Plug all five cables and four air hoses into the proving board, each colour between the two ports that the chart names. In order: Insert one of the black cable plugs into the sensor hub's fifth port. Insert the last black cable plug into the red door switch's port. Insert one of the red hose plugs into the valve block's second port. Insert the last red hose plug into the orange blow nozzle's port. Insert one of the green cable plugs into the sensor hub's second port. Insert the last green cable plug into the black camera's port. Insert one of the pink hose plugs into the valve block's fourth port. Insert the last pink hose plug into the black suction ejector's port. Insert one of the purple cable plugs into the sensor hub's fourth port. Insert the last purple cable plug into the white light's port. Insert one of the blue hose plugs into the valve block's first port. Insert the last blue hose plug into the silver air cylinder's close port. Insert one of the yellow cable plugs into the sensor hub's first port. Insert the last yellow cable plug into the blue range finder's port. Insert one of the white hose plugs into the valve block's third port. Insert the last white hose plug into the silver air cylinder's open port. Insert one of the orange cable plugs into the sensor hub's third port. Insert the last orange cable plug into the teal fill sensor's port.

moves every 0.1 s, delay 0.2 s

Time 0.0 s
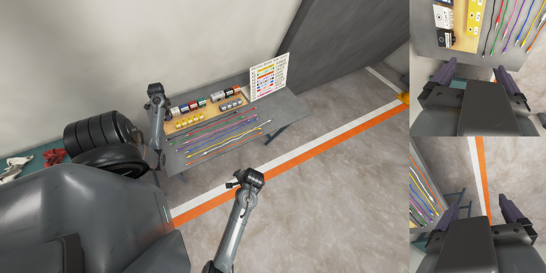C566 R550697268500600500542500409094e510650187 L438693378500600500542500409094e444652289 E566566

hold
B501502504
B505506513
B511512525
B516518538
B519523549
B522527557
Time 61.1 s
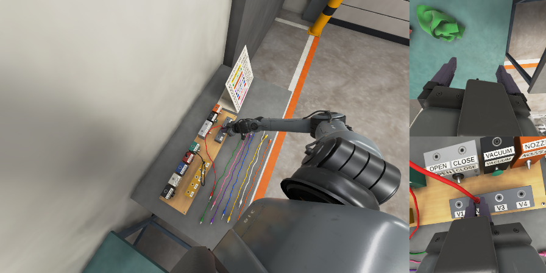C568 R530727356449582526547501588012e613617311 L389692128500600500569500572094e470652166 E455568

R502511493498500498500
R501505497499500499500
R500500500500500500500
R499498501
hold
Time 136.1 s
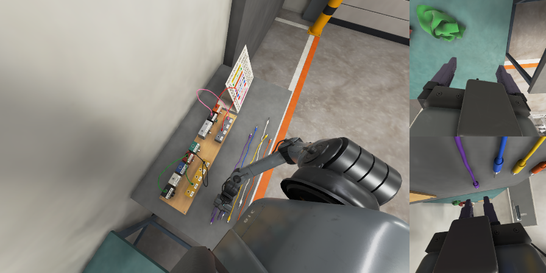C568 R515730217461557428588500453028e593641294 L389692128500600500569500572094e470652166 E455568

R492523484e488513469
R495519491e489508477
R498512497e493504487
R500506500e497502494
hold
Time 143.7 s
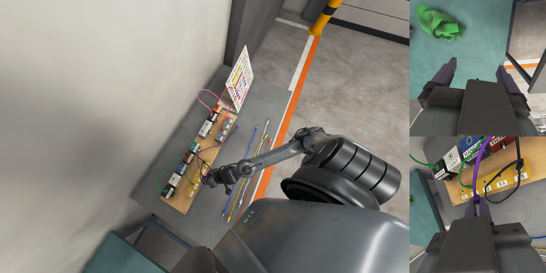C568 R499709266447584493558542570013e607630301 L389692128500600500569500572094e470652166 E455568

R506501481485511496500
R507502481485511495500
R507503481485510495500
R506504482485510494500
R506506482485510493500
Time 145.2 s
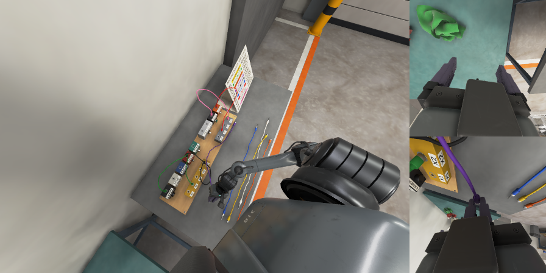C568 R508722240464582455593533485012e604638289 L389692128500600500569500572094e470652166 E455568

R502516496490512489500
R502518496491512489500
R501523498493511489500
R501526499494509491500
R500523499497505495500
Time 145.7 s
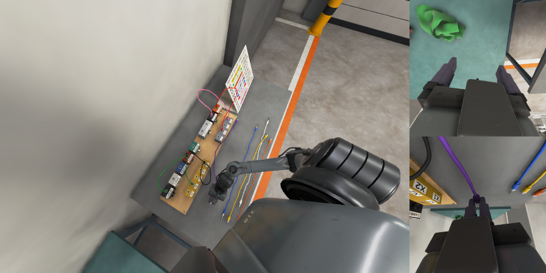C568 R510733237471580448590505458012e597643282 L389692128500600500569500572094e470652166 E455568

R500517500
R501509500
hold
hold
hold
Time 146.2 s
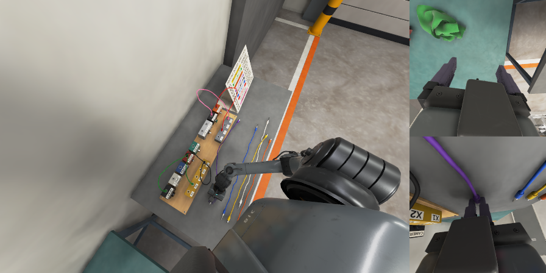C568 R510741237472580447589500454013e593645280 L389692128500600500569500572094e470652166 E455568

R500500500500500500515
hold
hold
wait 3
R500498500
R500490500
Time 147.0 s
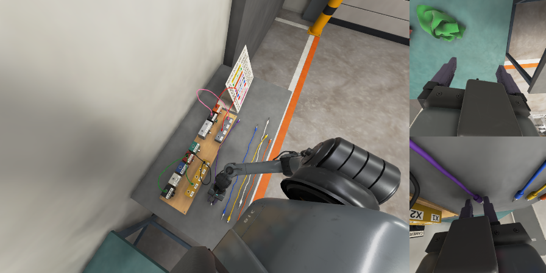C568 R510741237472580447589500454028e593645280 L389692128500600500569500572094e470652166 E455568

R501483502499500501500
R503484507494500503500
R506489512488500506500
R507490515486500508500e503495517
R508490514486500508500
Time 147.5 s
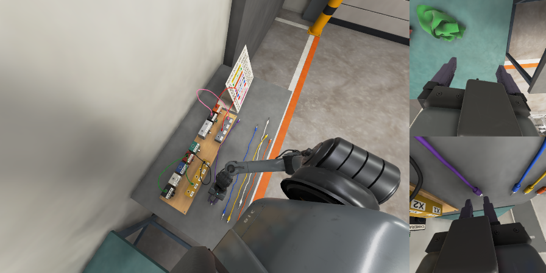C568 R511735238470577444589500454028e596644281 L389692128500600500569500572094e470652166 E455568

R507492511488500506500
R504494508492500504500
R502497504496500502500
hold
R500500500
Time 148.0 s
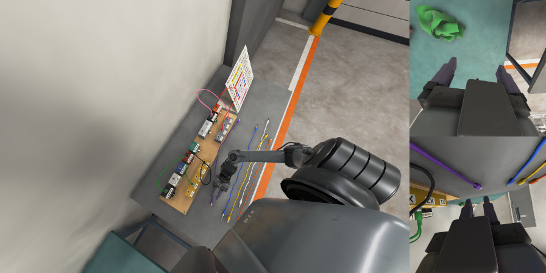C568 R514730245462559428589500453028e596642288 L389692128500600500569500572094e470652166 E455568

hold
R499501499500499500500
R497505492499493500500
R494510486499488500500
R492513485500486500500
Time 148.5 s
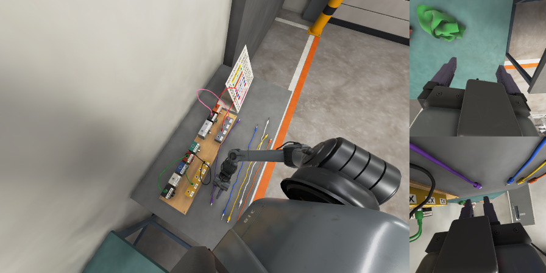C568 R514731244465557426591500458028e593643289 L390692128500600500569500572094e470652166 E455568

R494515484500485500500
R495517487500485500500
R496518490500486500500
R498513495501491500500
R500508498
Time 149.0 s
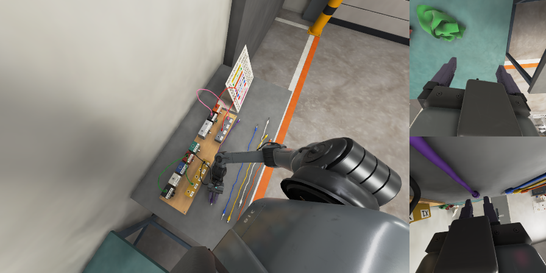C568 R512734231483556419598500480028e577642284 L389687124500600500570500571094e470647161 E455568

R502505499500499499500
R500502500
R500502500501500500473
hold
hold
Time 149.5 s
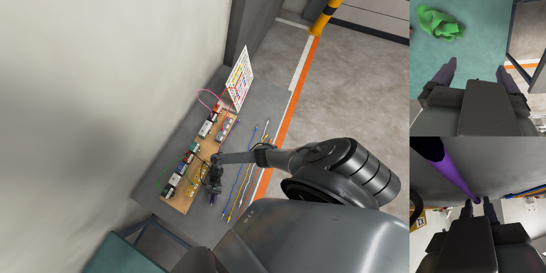C568 R511742236489557418599500487027e567648289 L389692128500600500569500572094e470652166 E455568

hold
hold
hold
hold
hold
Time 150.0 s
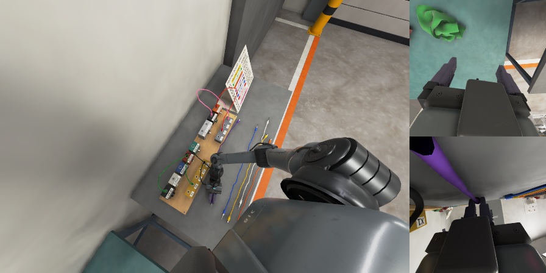C568 R511742236489557419599500487013e567648290 L389692128500600500569500572094e470652166 E455568

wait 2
R500489499500500500500
R500476499500498502500
R501469501500492506500
R502468501500488510500
R500471501500486512500
R501475500501486513500
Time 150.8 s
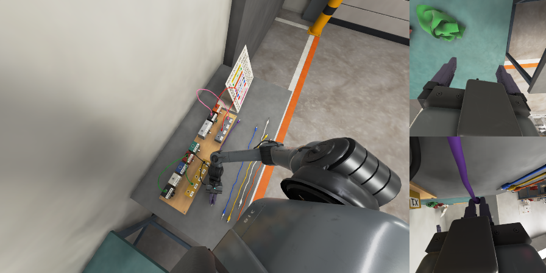C568 R512726231491557418600507494013e574642286 L389687124500600500570500571094e470647161 E455568

R501477501501487513500
R502477502502487513500
R500476504503488514500e506491517
R499476505503489515500e506487523
R500476505504490515500e508487520
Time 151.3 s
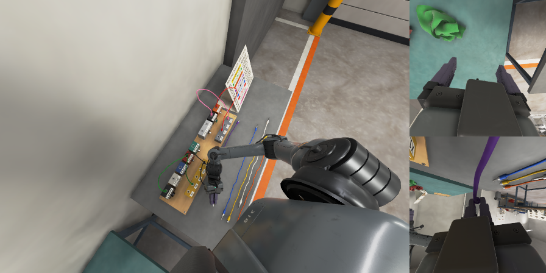C568 R512712231498558419593531520013e578639292 L389687124500600500570500571094e470647161 E455568

R501476506504490515500
R501475508505491515500
R499475510506492515500
R499476512507493516500
R499478515508494516500
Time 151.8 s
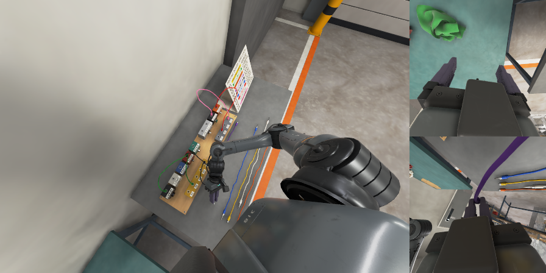C568 R511703241496565424574553541013e581637308 L389692128500600500569500572094e470652166 E455568

R500481520509494515500
R500484523510495515500
R499490527511496515500
R500496529511497514500e523485504
R498501530512498513500
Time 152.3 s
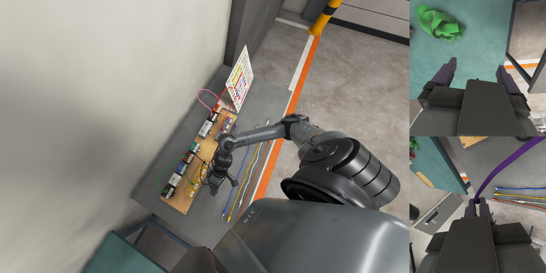C568 R511692253481575437548563561013e593626316 L389692128500600500569500572094e470652166 E455568

R497506529514498512500
R495510528515499512500
R493514526515499511500
R491516523516499510500
R489518521517500510500
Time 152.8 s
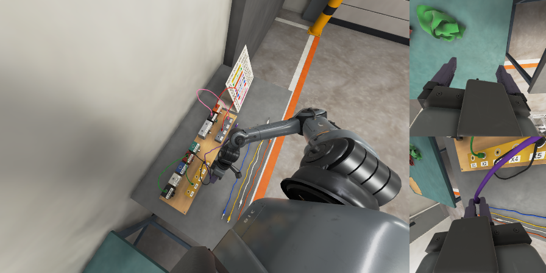C568 R510690262465582454533556576013e604616310 L389687124500600500570500571094e470647161 E455568

R489520518517500509500
R489520515517500508500
R489519513518501507500
R490520512518501506500
R489520511518500505500
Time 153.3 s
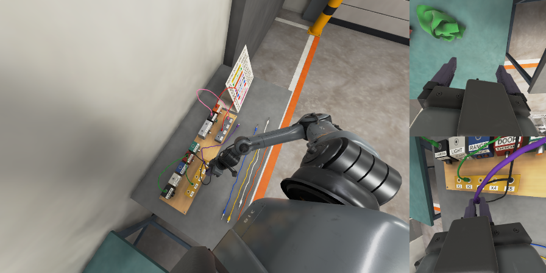C568 R504701273451585481524534591013e609617305 L389687124500600500570500571094e470647161 E455568

R488520510519500504500
R487524509517501502500
R486528508514501501500
R486524506508501501500
R490516503503500501500
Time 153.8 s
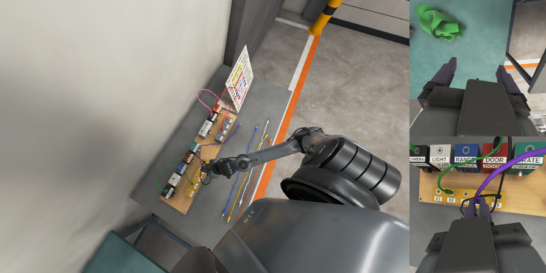C568 R497715279446583511523502597013e605628293 L389687124500600500570500571094e470647161 E455568

R496508501
hold
hold
hold
hold
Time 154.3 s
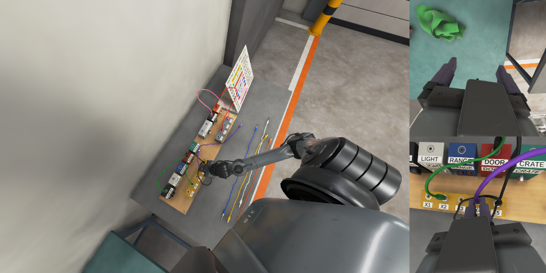C568 R494719280445582514523500597013e602631291 L389687124500600500570500571094e470647161 E455568

hold
hold
hold
R499506500
R499512500
R500511500
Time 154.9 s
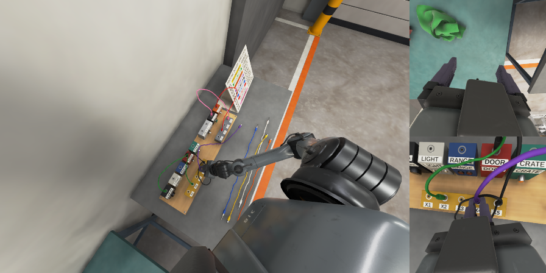C568 R494719280445582513523500597013e602631291 L389687124500600500570500571094e470647161 E455568

R500507500
R500506500
R500506500
hold
hold
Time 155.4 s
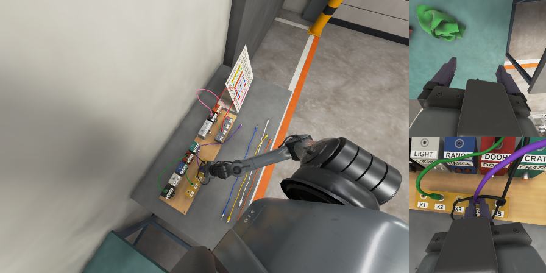C568 R494724280445582514523500597013e600633289 L389687124500600500570500571094e470647161 E455568

hold
R501506499499500498500
R502508499
R503510498500500498500
R503511498
R503509498
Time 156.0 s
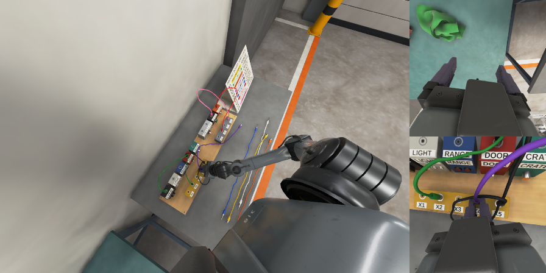C568 R494725280445582513523500597013e600633289 L389687124500600500570500571094e470647161 E455568

R503507498
R501504499499500499500e497499504
R499500500500500500500
R499499500
hold
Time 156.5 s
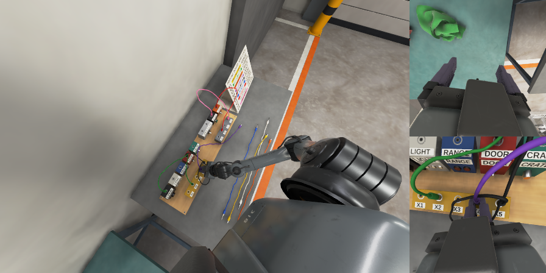C568 R494726280444582514524500597013e600633289 L389687124500600500570500571094e470647161 E455568

hold
R499500500
R500501500500500500515
hold
hold
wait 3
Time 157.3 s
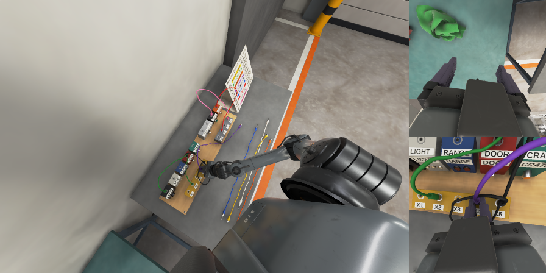C568 R493731285445582513522500597019e598638296 L389692128500600500569500572094e470652166 E455568

R501498500
R507488499
R515477498
R524468499500498499500
R530463501501495497500
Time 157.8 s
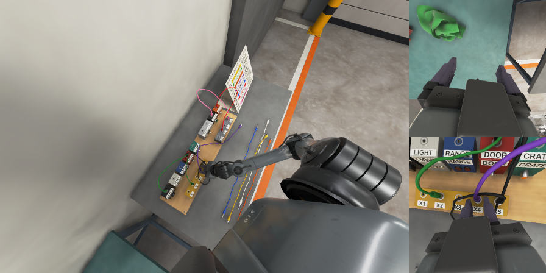C568 R496726285445582513522500597028e602635298 L389692128500600500569500572094e470652166 E455568

R532466507503490494500
R530473511504486491500
R527478516505485490500
R526482519506486489500
R525486523506486488500
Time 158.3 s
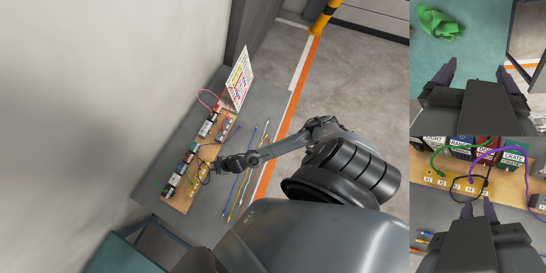C568 R513709289454588508502492600028e613617311 L389692128500600500569500572094e470652166 E455568

R525488526507486488500
R525490530508487488500
R525493532508487487500
R523495533508488487500
R522497534508489487500
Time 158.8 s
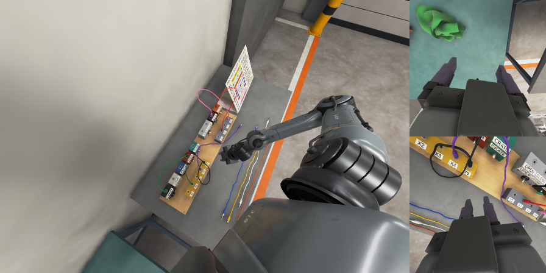C568 R527702304472595512473481594028e614603321 L389692128500600500569500572094e470652166 E455568

R521498535509490487500
R521499537510490486500
R521501537510491486500
R520502536509492486500
R520503536509492485500
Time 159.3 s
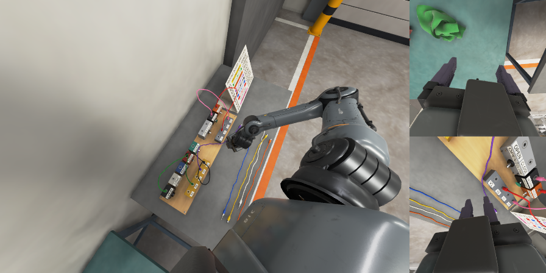C568 R537701322491597524451475584028e612600324 L389692128500600500569500572094e470652166 E455568

R520504537510493485500
R520506535510494485500
R520508534510494484500
R519512533510495484500e485514502
R519515532510496484500
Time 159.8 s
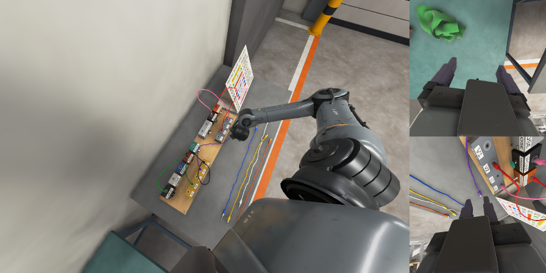C568 R548703343513590542434477571028e608603326 L389692128500600500569500572094e470652166 E455568

R517518529509496483500
R515521525509497483500
R513525521509498483500
R512528517508498483500
R509532513506498485500
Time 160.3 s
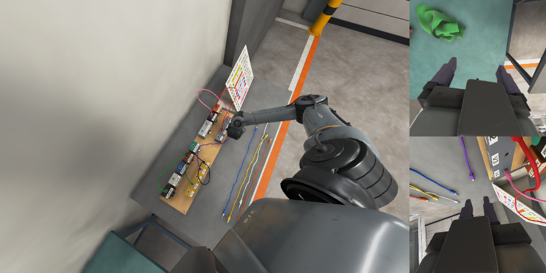C568 R561708353536573558424488563028e601607319 L389687124500600500570500571094e470647161 E455568

R507534509505499487500
R504527505504500492500
R501518502502500497500
R501509501
hold
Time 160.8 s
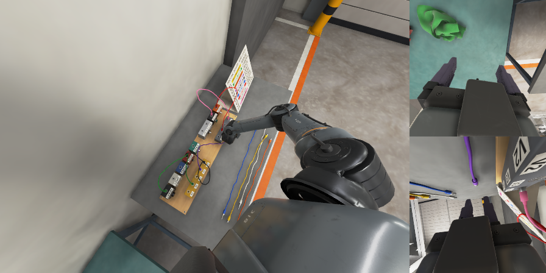C568 R565724359551557565421500561028e582620317 L389687124500600500570500571094e470647161 E455568

hold
hold
R506509507
R511517515
R511521516
R510522512
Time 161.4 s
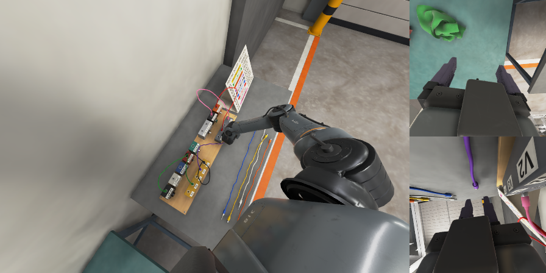C568 R566727360551557565421500561028e581620317 L389687124500600500570500571094e470647161 E455568

R506519506
R502512503
R500506501
hold
R500502500500501500472
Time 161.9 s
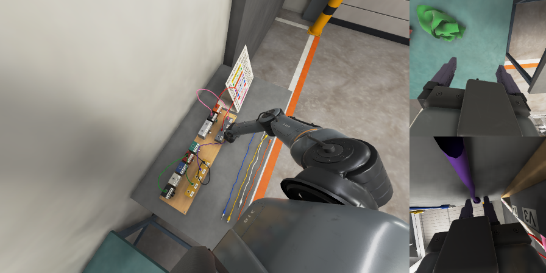C568 R570737366551557565421500561028e573624314 L389687124500600500570500571094e470647161 E455568

hold
R500502500499500501500
hold
hold
R500502500500500500500
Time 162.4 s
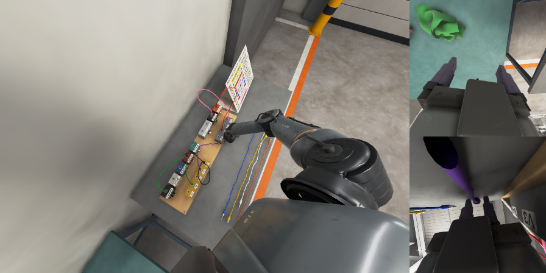C568 R570737366551557565422500562027e573625314 L389687124500600500570500571094e470647161 E455568

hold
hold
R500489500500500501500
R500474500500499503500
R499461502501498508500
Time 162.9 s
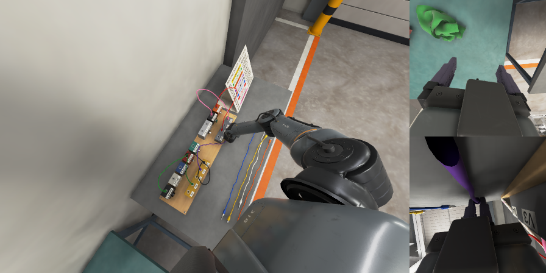C568 R570737366551557565421500562013e573625314 L389687124500600500570500571094e470647161 E455568

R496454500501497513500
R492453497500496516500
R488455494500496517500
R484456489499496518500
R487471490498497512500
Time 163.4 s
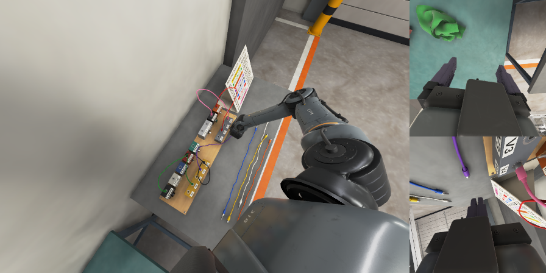C568 R567714365534566567420482557000e593605324 L389687124500600500570500571094e470647161 E455568

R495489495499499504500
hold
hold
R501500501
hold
